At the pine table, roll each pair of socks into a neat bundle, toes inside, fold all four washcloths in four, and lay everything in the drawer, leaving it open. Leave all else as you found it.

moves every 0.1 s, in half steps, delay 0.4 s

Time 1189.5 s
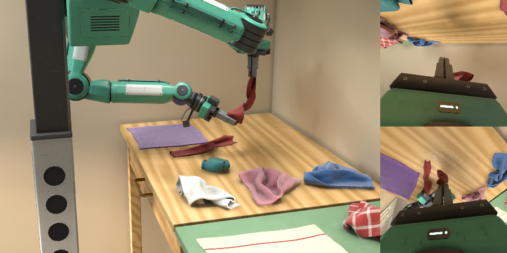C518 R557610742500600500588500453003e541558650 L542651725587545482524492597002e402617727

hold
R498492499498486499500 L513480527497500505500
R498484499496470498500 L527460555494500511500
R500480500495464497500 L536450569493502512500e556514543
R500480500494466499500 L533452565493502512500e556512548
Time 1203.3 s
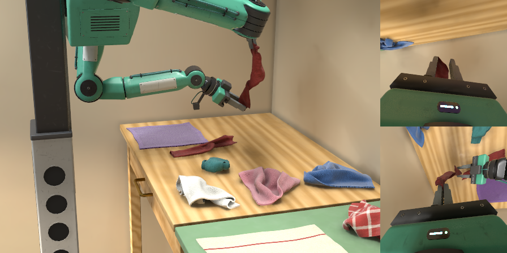C518 R557586742525597493404524487003e542550655 L551641742583554515499474596035e413618722

L443468506499502497500
L460486529499504497504e465496515
L470498557500506496500e476498519
L470500577e479498523
L470498586502504496500e483500527
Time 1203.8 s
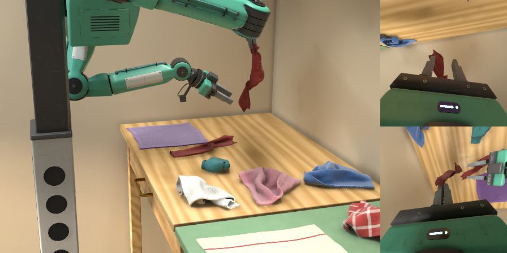C518 R557585742525597493404524487003e543550655 L537632740583553515499474596044e401616720

L474498583500502496500e487502536
L481498578498498495500
L493498573497494496503
L506500574497490496500
L515500574497490496500e537512515
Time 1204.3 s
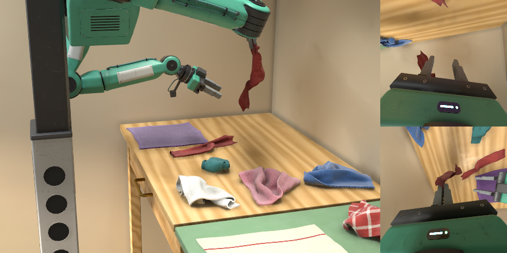C518 R557586742525597493404524487003e542550655 L528632760586550511503474597048e392615728

L523498576499490497500e547514514
L529496574499490497500e549514526
L522498552e536510526
L508498520498498499500
hold
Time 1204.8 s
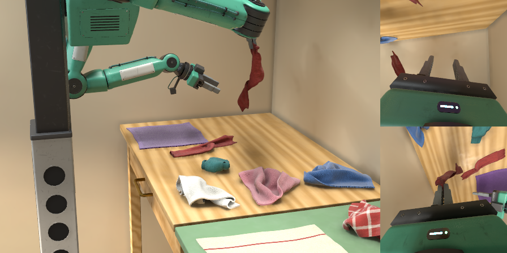C518 R557586743525597493404524487003e542550655 L531632781586547516494476597051e397617736

R497496496 L496498495
hold
hold
hold
L499498497
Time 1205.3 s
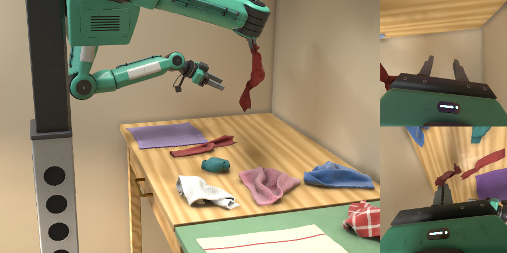C518 R557585743525597493404524487003e543550655 L534632788586547518492478597051e401619740

L500498496
hold
hold
hold
hold
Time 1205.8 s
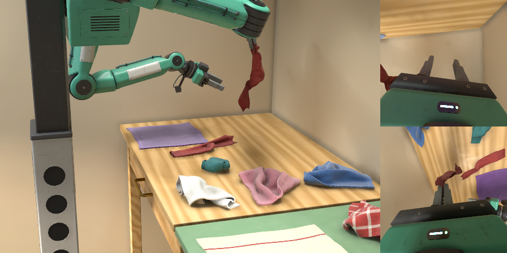C518 R557585743525597493404524487003e542550655 L534632788586547518492478597051e401619740

hold
hold
hold
hold
hold
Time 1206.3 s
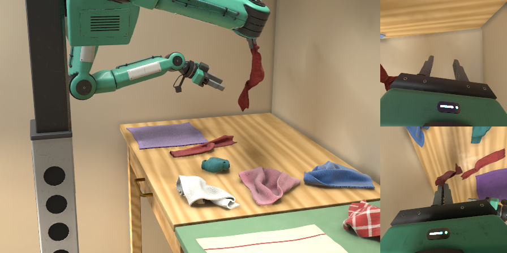C518 R557585743525597493404524487003e542550655 L534632788586547518492478597051e401619740

hold
R497498496492468502500
R497498496486436506500
R499496497483424507500e511470497
R499498497482424509500
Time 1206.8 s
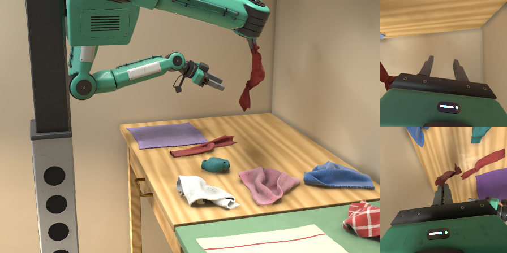C518 R557585743525597493404524487003e542550655 L534632788586547518492478597051e401619740

R499498497480424508500
R499498497480422508500
R497496496482422509500e508470498
R497496496482424509500
R499498497483424507500
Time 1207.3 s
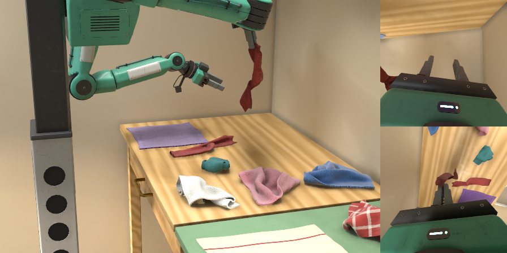C518 R557586743525597493427514433003e544545654 L534632788586547518492478597051e401619740

R499498497481422506500
R497498496480422508500
R496498498480422508500e504476502
R498498499480424508500
R499496497483428507500
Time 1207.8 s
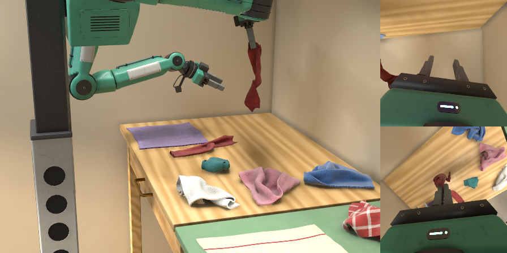C518 R557585743525597493497493400003e546537653 L534632788586547518492478597051e401619740

R499496497490454506500
hold
hold
hold
R496500498492468502500
